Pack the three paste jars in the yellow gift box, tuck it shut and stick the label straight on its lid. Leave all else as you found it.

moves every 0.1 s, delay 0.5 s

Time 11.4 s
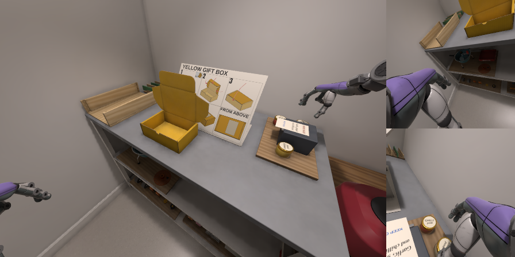C537 R627572376487598512500488599072t515503625i524590626m506590625r490540566e617538276 L411583276503599490528490405096t515512623i523394624m506394625r490460566e383559194 E483538

R501509500
R501519501
R502528502
R501532502t500502500i500498500m500497500e500502501
R501534501t500504500i500496500m500496500e499504501
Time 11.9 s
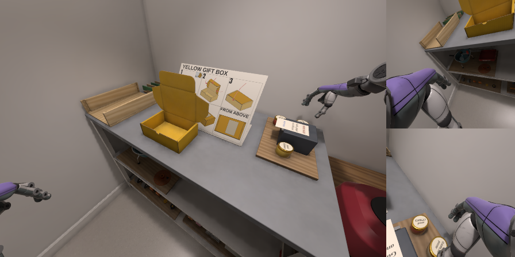C537 R629573378486598512506488599072t515503625i524590626m506590625r490540566e616538278 L411583276503599490528490405096t515512623i523394624m506394625r490460566e383559194 E483538

R501530500t500506500i500494500m500494500
R500529500t500511500i500490500m500490500
R500522500t500511500i500489500m500488500
R500514500t500510500i500490500m500493500
Rt500497500i500495500m500495500
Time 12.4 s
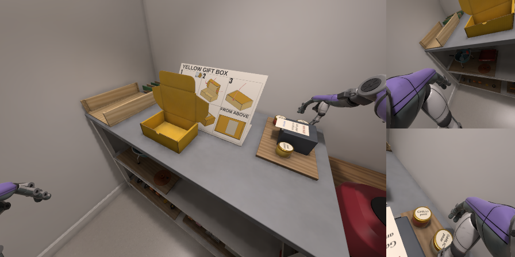C537 R630585379487598512505488599070t515504625i524589626m506588625r490540566e616540278 L411583276503599490528490405096t515512623i523394624m506394625r490460566e383559194 E483538

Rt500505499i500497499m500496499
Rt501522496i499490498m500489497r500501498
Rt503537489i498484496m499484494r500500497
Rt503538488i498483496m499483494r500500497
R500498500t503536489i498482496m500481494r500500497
